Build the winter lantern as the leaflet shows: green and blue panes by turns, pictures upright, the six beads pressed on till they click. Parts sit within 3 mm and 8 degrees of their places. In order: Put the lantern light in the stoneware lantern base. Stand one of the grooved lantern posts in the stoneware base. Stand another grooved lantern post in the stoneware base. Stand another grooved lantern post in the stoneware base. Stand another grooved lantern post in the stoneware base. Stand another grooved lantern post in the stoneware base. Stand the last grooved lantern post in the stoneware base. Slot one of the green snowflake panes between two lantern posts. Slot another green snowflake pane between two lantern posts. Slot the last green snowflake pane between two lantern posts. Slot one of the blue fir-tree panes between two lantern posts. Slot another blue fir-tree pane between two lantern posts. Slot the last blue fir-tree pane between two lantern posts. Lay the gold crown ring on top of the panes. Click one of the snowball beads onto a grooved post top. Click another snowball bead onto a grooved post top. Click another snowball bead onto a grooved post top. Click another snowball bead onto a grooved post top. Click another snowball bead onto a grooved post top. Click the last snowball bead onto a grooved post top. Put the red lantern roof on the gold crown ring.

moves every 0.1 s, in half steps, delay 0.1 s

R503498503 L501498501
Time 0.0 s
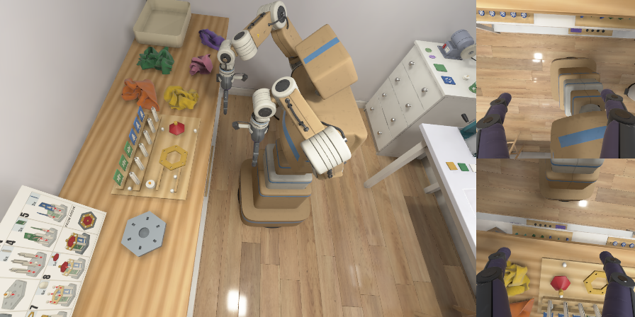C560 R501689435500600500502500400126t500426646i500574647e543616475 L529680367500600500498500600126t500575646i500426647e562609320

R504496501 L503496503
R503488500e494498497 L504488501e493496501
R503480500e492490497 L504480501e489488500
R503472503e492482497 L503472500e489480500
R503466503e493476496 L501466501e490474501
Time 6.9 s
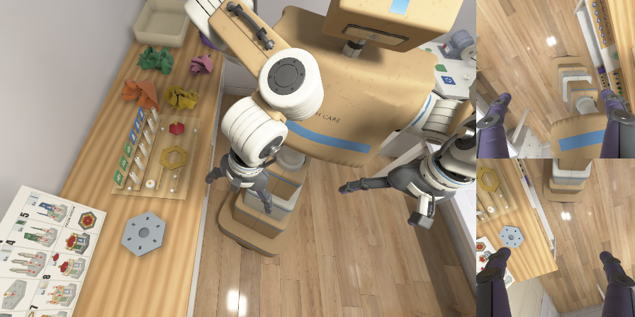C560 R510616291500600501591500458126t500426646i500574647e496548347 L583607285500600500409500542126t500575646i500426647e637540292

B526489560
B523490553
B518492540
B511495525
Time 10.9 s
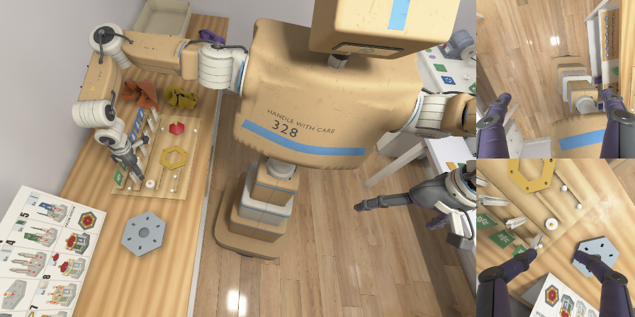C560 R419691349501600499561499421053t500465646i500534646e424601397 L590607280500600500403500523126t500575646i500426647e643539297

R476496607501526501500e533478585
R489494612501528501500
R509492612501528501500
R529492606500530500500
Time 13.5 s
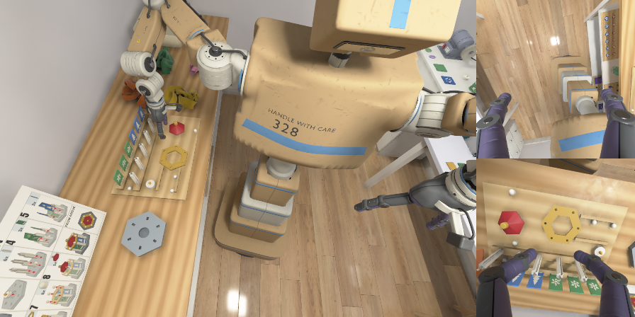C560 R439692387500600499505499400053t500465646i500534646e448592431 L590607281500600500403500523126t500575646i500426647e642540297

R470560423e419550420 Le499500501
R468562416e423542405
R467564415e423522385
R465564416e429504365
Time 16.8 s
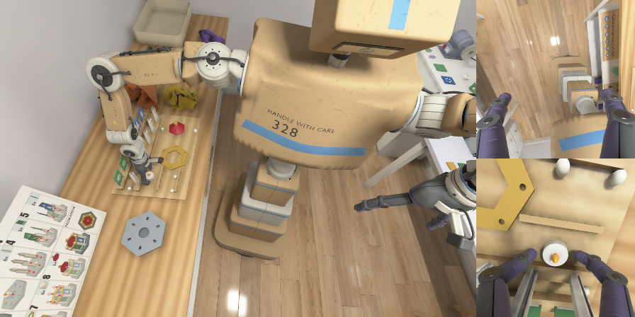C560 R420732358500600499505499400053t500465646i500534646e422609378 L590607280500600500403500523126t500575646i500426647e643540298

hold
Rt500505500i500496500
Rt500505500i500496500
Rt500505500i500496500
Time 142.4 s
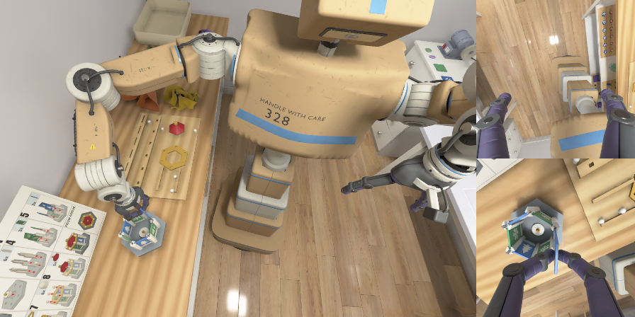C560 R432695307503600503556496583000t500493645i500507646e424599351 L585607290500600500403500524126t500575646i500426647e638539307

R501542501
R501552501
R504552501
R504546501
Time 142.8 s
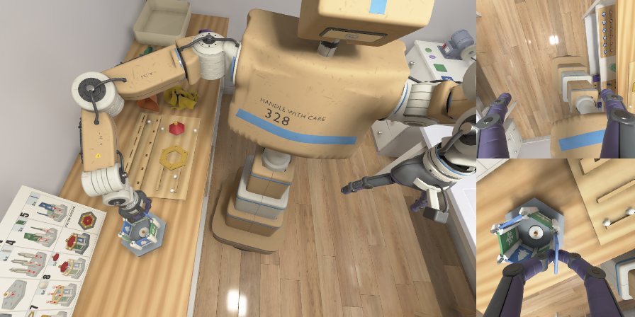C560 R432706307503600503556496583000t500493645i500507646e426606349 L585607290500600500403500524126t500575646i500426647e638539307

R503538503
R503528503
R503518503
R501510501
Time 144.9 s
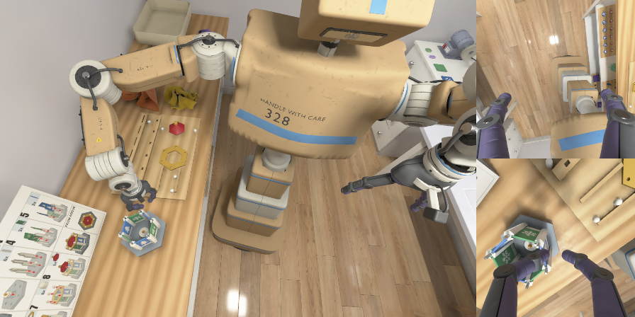C560 R432701321500600500583499555017t500483646i500517646e418603367 L585607290500600500403500524126t500575646i500426647e638539307

R502486571500558500500
R502490548500538500500
R503494523501520501500
hold
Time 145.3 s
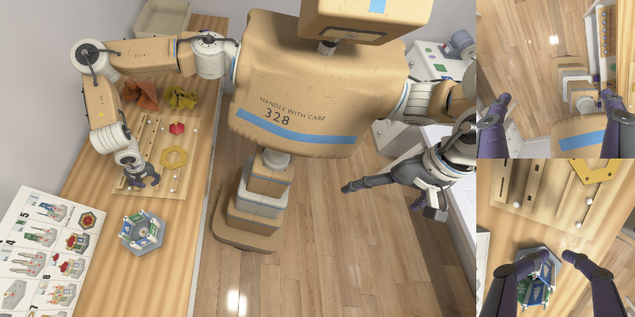C560 R432699334500600500598500520017t500483646i500517646e417602377 L585607290500600500403500524126t500575646i500426647e638539307

hold
hold
hold
Rt500492504i500508503
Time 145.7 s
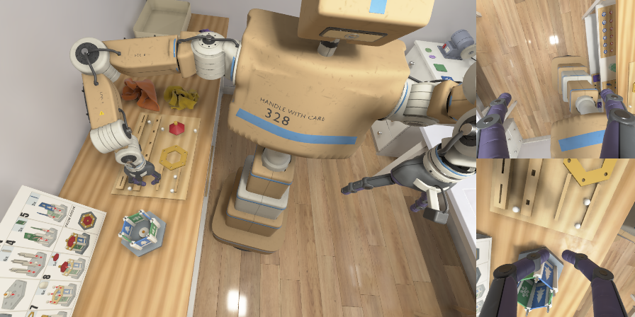C560 R432699334500600500598500519017t500483646i500517646e417602377 L585607290500600500403500524126t500575646i500426647e638539307

Rt500477506i500526506
Rt500459504i500543503
Rt500456498i500544498
Rt500467494i500534494
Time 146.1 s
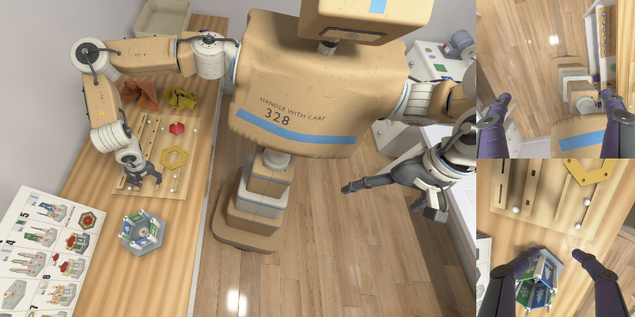C560 R432699334500600500598500519064t500459652i500540652e417602377 L585607290500600500403500524126t500575646i500426647e638539307

Rt500484495
Rt500492497
hold
Rt500498500
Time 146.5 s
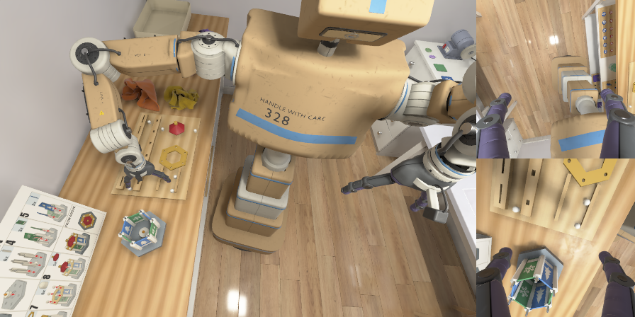C560 R432699334500600500598500519126t500426646i500573647e417602377 L585607290500600500403500524126t500575646i500426647e638539307

R503498506t500506501i500494500
R510508521500502500500t500514500i500488500
R519522540500506500500t500512500i500488500
R529538564500510500500t500509499i500489499
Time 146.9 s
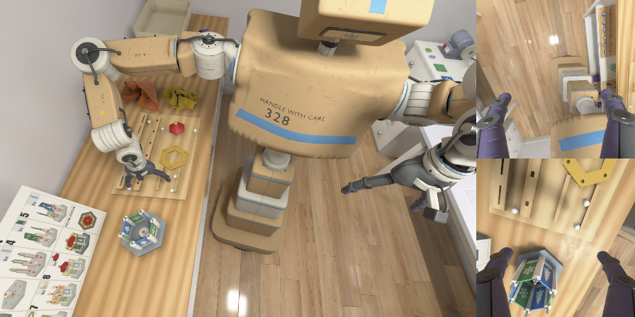C560 R433701337500600500598500518113t500435647i500565647e416602380 L585607290500600500403500524126t500575646i500426647e638539307

R537550584499512499500t500506500i500489500
R543554592497514500500t500505500i500488500
R544556597499514501500t500505500i500488500
R547558599500514500500t500506500i500488496
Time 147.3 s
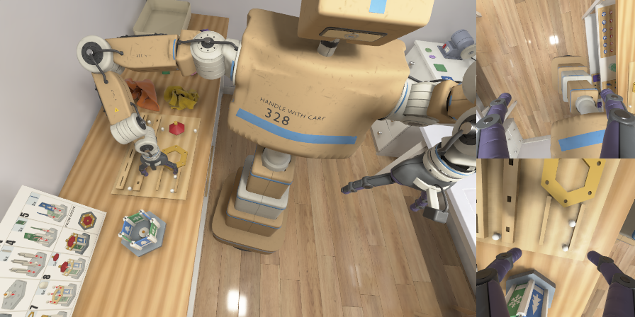C560 R440711352500600500600500510093t500443646i500553647e417605386 L585607290500600500403500524126t500575646i500426647e638539307

R544556597499514499500t500508500i500488491
R542554591499514499500t500508500i500486485
R539550588499512499500t500508498i500489488
R530536568500508500500t500508494i500496493
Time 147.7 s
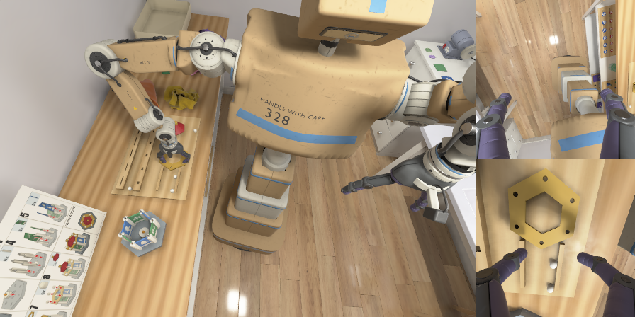C560 R450724373500600500600500498067t500452646i500536638e418610390 L585607290500600500403500524126t500575646i500426647e638539307

R519522545499506501500t500508491i500497498
R513510521t500511488i500497499
Rt500511490
R501498501t500508496
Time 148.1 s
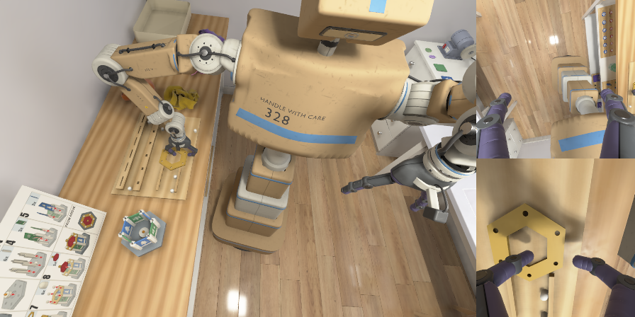C560 R454731384499600500600501494049t500464637i500529631e419615391 L585607290500600500403500524126t500575646i500426647e638539307

Rt500500504i500492498
Rt500496501i500499500
Rt500500496i500501500
Rt500503495
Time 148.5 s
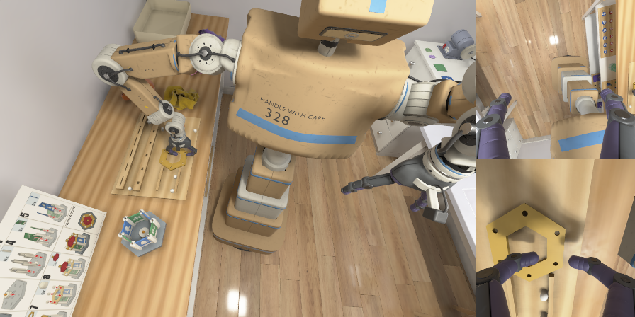C560 R454731384500600500600500494039t500468635i500524630e419615391 L585607290500600500403500524126t500575646i500426647e638539307

R503506500
R506522500t500502499e506522494
R506530500e507528490
R503530503t500501500
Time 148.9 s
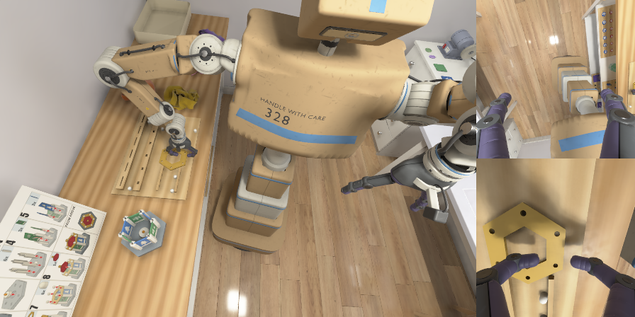C560 R455733383500600500600500494040t500471630i500527630e419617390 L585607290500600500403500524126t500575646i500426647e638539307

R503522500
hold
hold
hold
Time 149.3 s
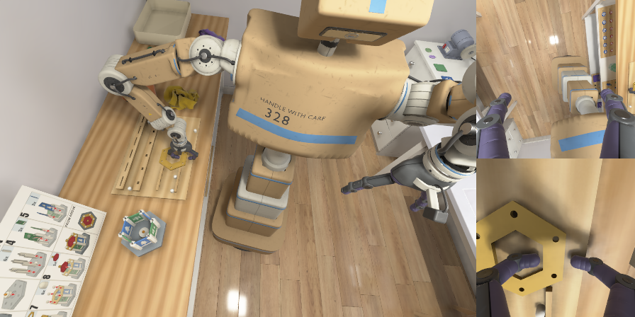C560 R455738383500600500600500494039t500472630i500527630e421621388 L585607290500600500403500524126t500575646i500426647e638539307

R500498503t500505500i500496500
hold
Ri500496501
Rt500503500i500496501
Ri500495500
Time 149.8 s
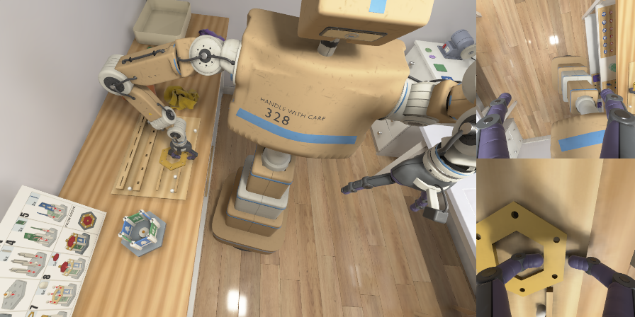C560 R455738384500600500600500494031t500476630i500524630e420621388 L585607290500600500403500524126t500575646i500426647e638539307

Rt500502500i500495500
Rt500503500i500495500
Rt500503500i500495500
Rt500501499i500496498
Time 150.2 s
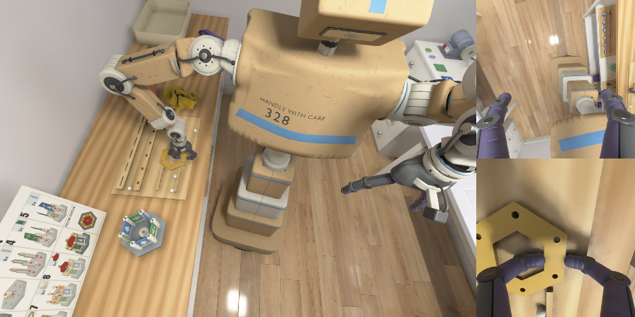C560 R454738384500600500600500494023t500479631i500518631e420621388 L585607290500600500403500524126t500575646i500426647e638539307

R501498501t500502498i500495497
Rt500504498i500493497
Ri500494498
hold
Rt500505498i500493497
Ri500492497
Rt500506497i500491496
Ri500490495
hold
Rt500507497i500488495
hold
R501498501t500509496i500487494
Ri500486493
R501496501
R501494501t500510495i500484492
R501482499t500511494i500483491
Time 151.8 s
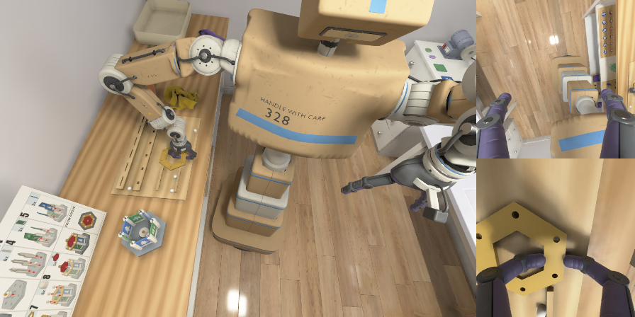C560 R454738384500600500600500494022t500479630i500517631e420621388 L585607290500600500403500524126t500575646i500426647e638539307

R501464493
R499448473t500513493i500482490
R492440443
R487440421t500514492i500481489
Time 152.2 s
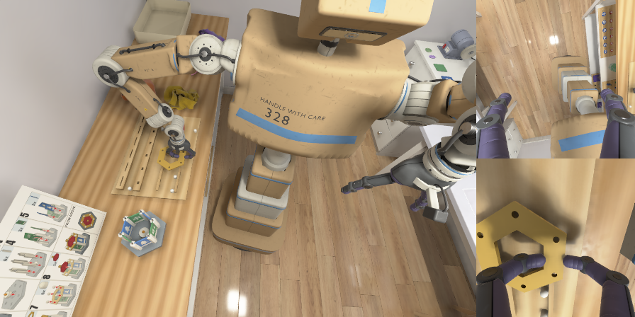C560 R454730379500600500600500494022t500479631i500517631e419616390 L585607290500600500403500524126t500575646i500426647e638539307

R484446407501500499500
R484450398i500480488
R483452394501500501500
R483454394501500504500e502498431
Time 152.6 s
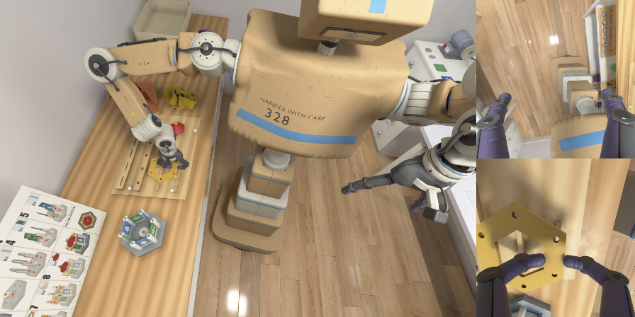C560 R449717355500600499600500494022t500479631i500517630e417611383 L585607290500600500403500524126t500575646i500426647e638539307

R484456395e505494425
R483454391
R484454395500500503500
R483452394501500504500
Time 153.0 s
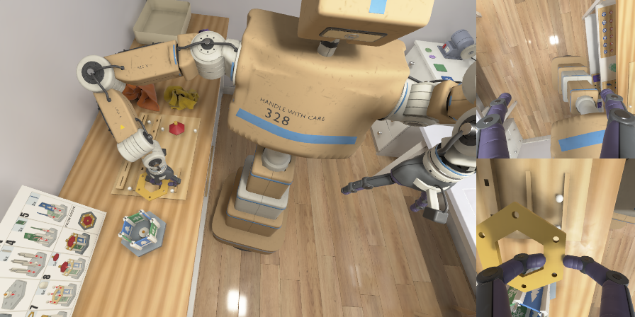C560 R444707331499600500600501494021t500479631i500517630e419609368 L585607290500600500403500524126t500575646i500426647e638539307

R483456397
R485460397500500503500
R485464394
R487482407e538490424
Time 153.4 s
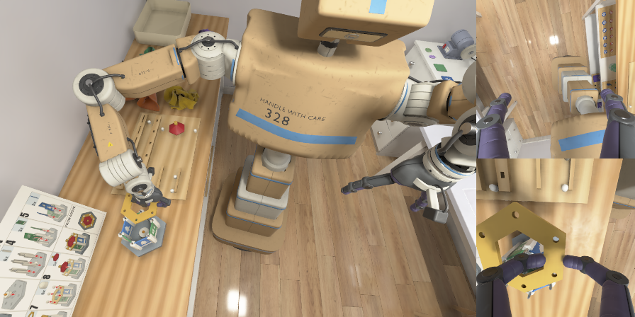C560 R440699307498600500600502494021t500479631i500517630e424607352 L585607290500600500403500524126t500575646i500426647e638539307

R488508428499500504500t500515491i500480489
R492526452
R497536480
R501528496
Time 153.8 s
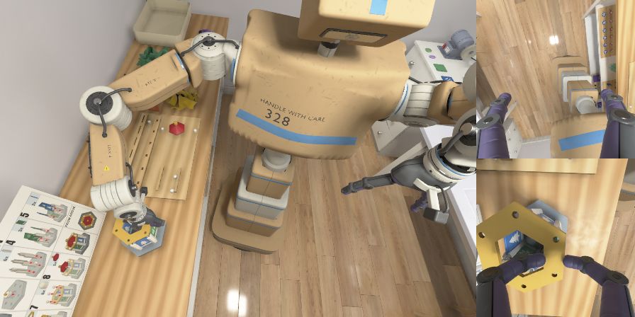C560 R438704296497600500600503494022t500479631i500517631e431609342 L585607290500600500403500524126t500575646i500426647e638539307

R501512501
hold
hold
hold
R503500503500498503500
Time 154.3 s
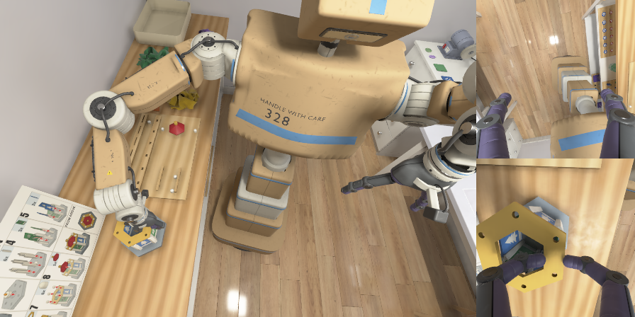C560 R438706296496600500600504494022t500479631i500517631e431610341 L585607290500600500403500524126t500575646i500426647e638539307

R504504504497498506500
R506506506496500504500
R504506507497500503500
R504506504
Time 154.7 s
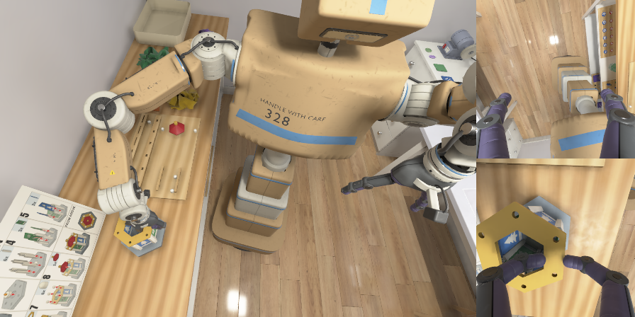C560 R438708296494600498600506494022t500479631i500517631e431611342 L585607290500600500403500524126t500575646i500426647e638539307

R501504501499500501500
R501504501
R503506503
R503506503
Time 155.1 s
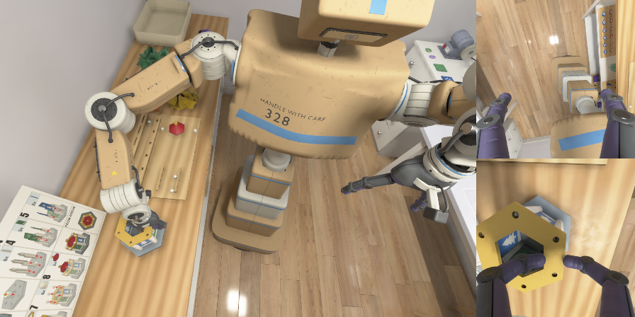C560 R438710296493600498600507494022t500479631i500517631e431612342 L585607290500600500403500524126t500575646i500426647e638539307

R503506503
R503506503
R501506501
R501504501
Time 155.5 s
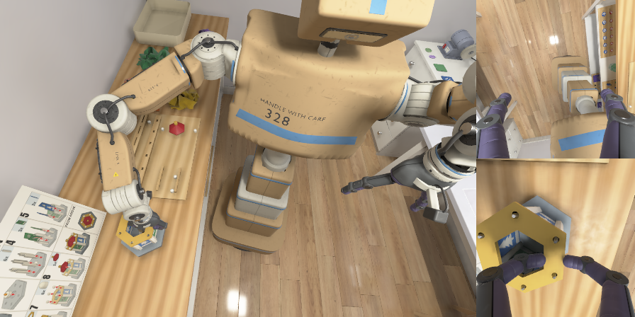C560 R438712296493600498600507494022t500479631i500517631e432613342 L585607290500600500403500524126t500575646i500426647e638539307

hold
R503496503
hold
hold
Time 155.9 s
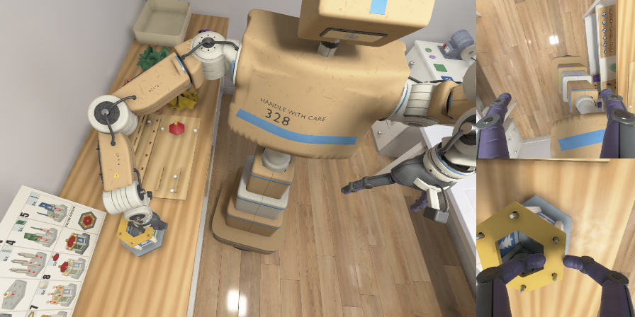C560 R438713296493600497600507494022t500479631i500517631e432613342 L585607290500600500403500524126t500575646i500426647e638539307

hold
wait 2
Rt500511493i500486493
R501494501t500503498i500495498
Rt500499500i500501500
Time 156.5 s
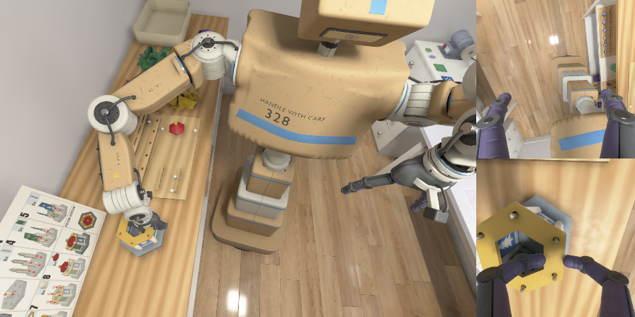C560 R438713296493600497600507494022t500479631i500517631e432613342 L585607290500600500403500524126t500575646i500426647e638539307

R503494503t500496500i500504500
R503494503t500494500i500507500
R503492503t500493500i500510500
R503486511501496499500t500496500i500507500
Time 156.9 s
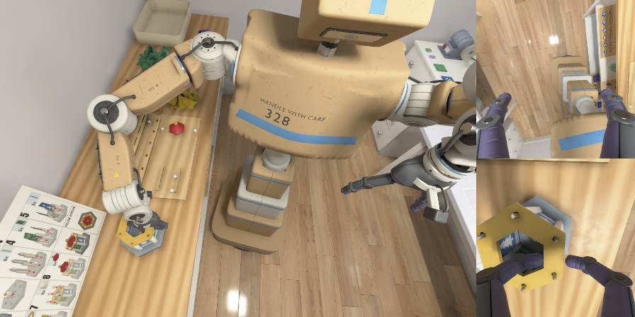C560 R438712296493600497600507494033t500473631i500523631e431613342 L585607290500600500403500524126t500575646i500426647e638539307

R501478527501490496500t500499499
R499470554501482496500
R499462579503474497500
R501458592504468496500
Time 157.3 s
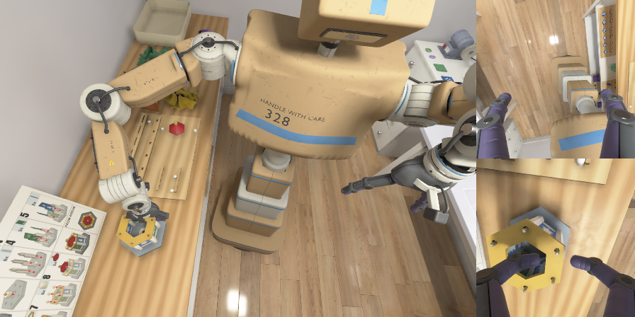C560 R438706307496600498600504508038t500472630i500527631e425609352 L585607290500600500403500524126t500575646i500426647e638539307

R499460591503468494500
R499468574503476494500
R500478548504484496500
R503488525503490497500
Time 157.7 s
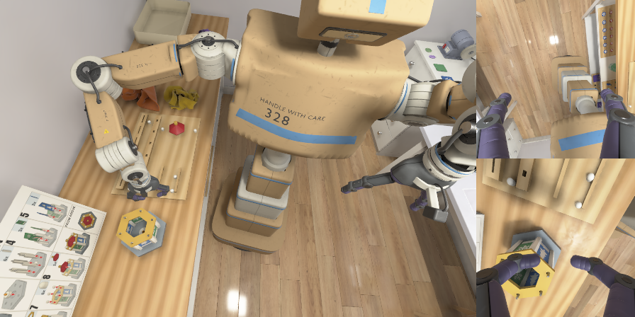C560 R437700322499600499597501525039t500472630i500527631e419605364 L585607290500600500403500524126t500575646i500426647e638539307

R503494509
hold
hold
hold
Rt500495506i500505506
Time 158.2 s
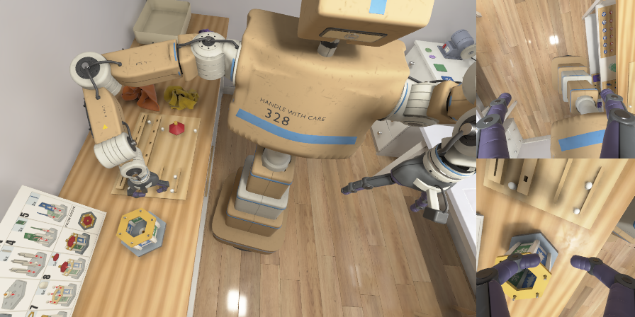C560 R437699324500600500596500528039t500472630i500527631e418604367 L585607290500600500403500524126t500575646i500426647e638539307

Rt500483514i500520514
Rt500468516i500536516
Rt500462509i500539509
hold
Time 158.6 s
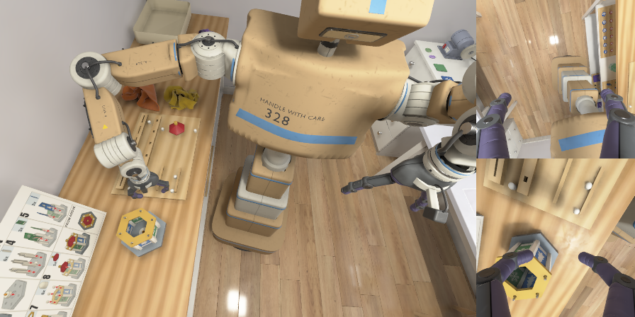C560 R437699324500600500596500528077t500454644i500547645e418604367 L585607290500600500403500524126t500575646i500426647e638539307

Rt500486499i500512499
Rt500495499
hold
R504500504500496500500t500505500i500494500
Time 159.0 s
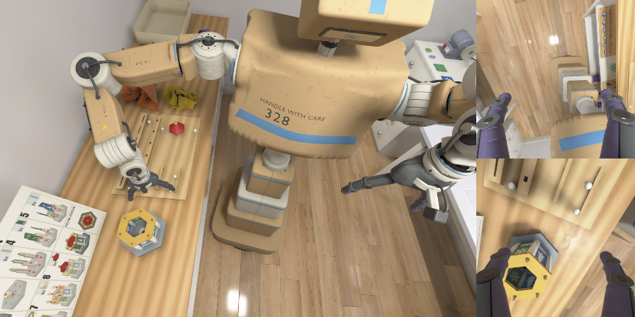C560 R437699324500600500596500528126t500426646i500574647e418604367 L585607290500600500403500524126t500575646i500426647e638539307

R507514513500476500500t500513500i500488500
R512530524500452500500t500512500
R517542534500432500500t500509499i500490499
R519550540500420500500t500506500i500490500e501516504
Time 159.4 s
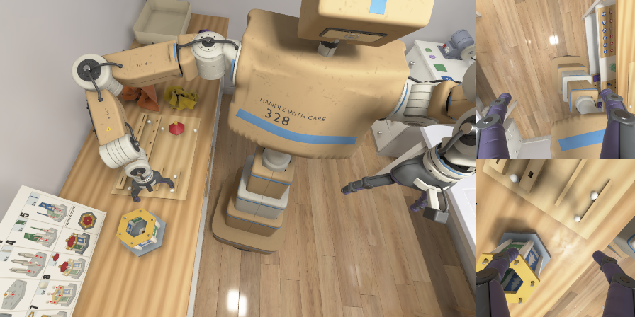C560 R439706328500600500581499558105t500439646i500561647e419607368 L585607290500600500403500524126t500575646i500426647e638539307

R521554541499416501500t500505500i500489500e503516500
R519554540499414501500t500505500i500489500
R519554543500414500500t500506500i500489500
R518552541500416500500t500507500i500489500
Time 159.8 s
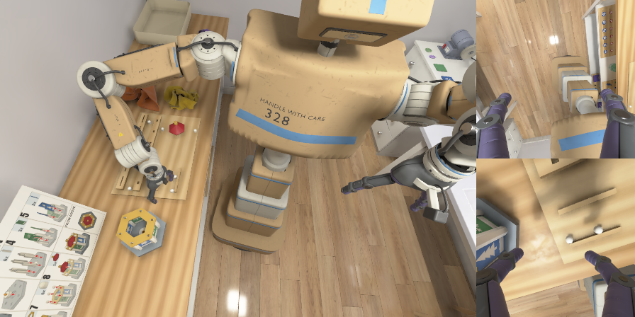C560 R443717336500600501537499593087t500445646i500549647e419610368 L585607290500600500403500524126t500575646i500426647e638539307

R517544534499430499500t500508500i500489500
R514532526499448499500t500508500i500488500
R507514516499472501500t500508500i500488500
Rt500508500i500488500
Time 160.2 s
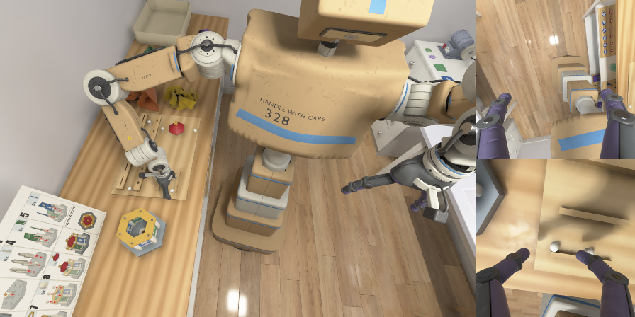C560 R446726342500600501490499600064t500455646i500536647e420615369 L585607290500600500403500524126t500575646i500426647e638539307

Rt500508500i500488500
Rt500512500i500494500
Rt500512500i500495500
Rt500512500
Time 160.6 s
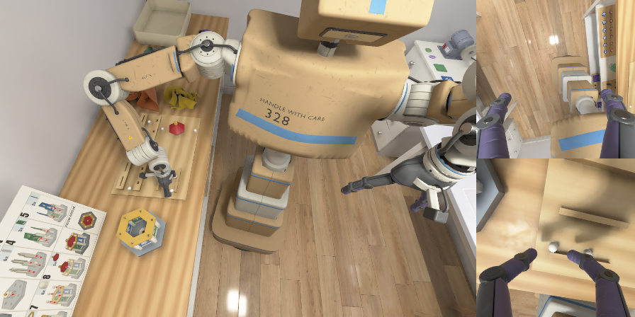C560 R446726343500600500489500599038t500469646i500524647e420615369 L585607290500600500403500524126t500575646i500426647e638539307

Rt500503499i500493498
Rt500504500i500499500
Ri500501500
hold
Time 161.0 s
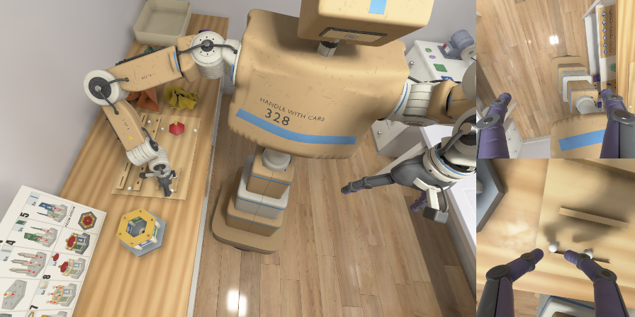C560 R446726343500600500489500599029t500475646i500520646e420615369 L585607290500600500403500524126t500575646i500426647e638539307

hold
R506512497
R509528494
R507532496
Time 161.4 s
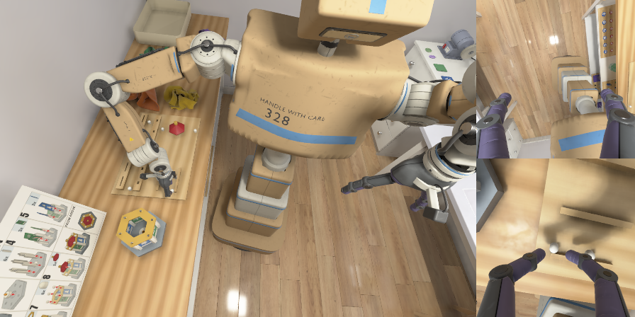C560 R446730342500600500489500599029t500477646i500522647e421617367 L585607290500600500403500524126t500575646i500426647e638539307

R504528499
R501514501
R501502501
hold
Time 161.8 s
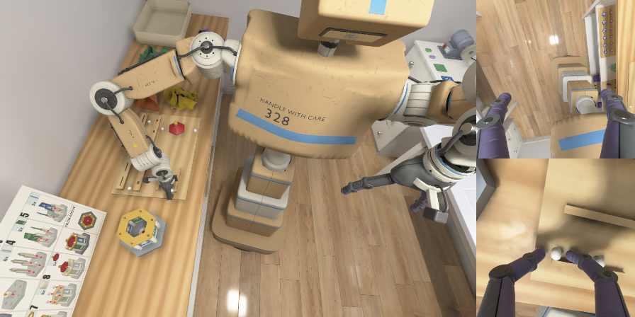C560 R446734341500600500489500599029t500477646i500522647e422620366 L585607290500600500403500524126t500575646i500426647e638539307

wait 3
Rt500505500i500495500
hold
Rt500505500i500495500
Rt500505500i500495500
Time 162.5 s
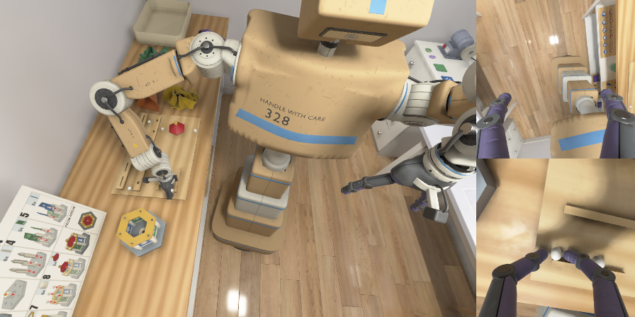C560 R446734341500600500489500599020t500482646i500518647e422620366 L585607290500600500403500524126t500575646i500426647e638539307

Rt500505500i500495500
Rt500505500i500495500
Rt500501499i500499499
Rt500505497i500492496
Rt500510495i500484493
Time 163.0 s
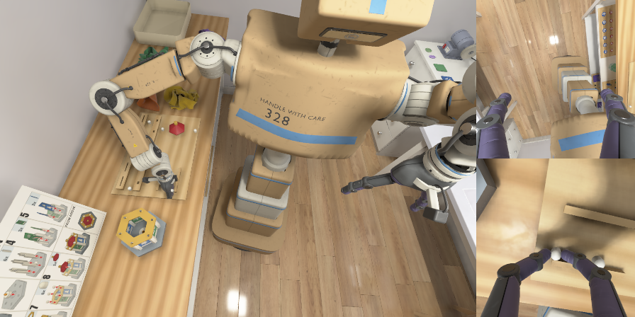C560 R446734341500600500489500599013t500485646i500515647e422620366 L585607290500600500403500524126t500575646i500426647e638539307

Rt500513495i500481492
R501484501
R501462501
R500436494t500512495
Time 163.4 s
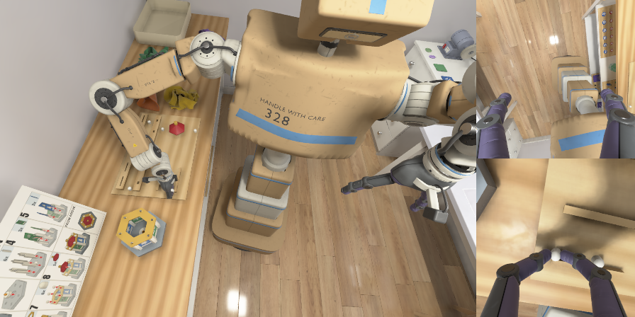C560 R446733341500600500489500599010t500487646i500513646e422619366 L585607290500600500403500524126t500575646i500426647e638539307

R496412482e484450510
R488406459e489450497
R477420433e497462477
R468436411e508472453
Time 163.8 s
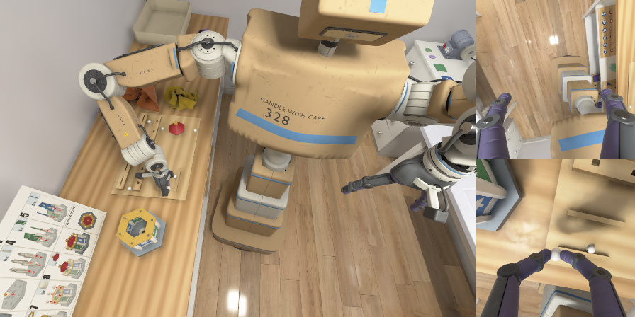C560 R445716337500600499489501599010t500487646i500513646e419610369 L585607290500600500403500524126t500575646i500426647e638539307

R466452396e516478437
R466460394
R464462392
R463464394
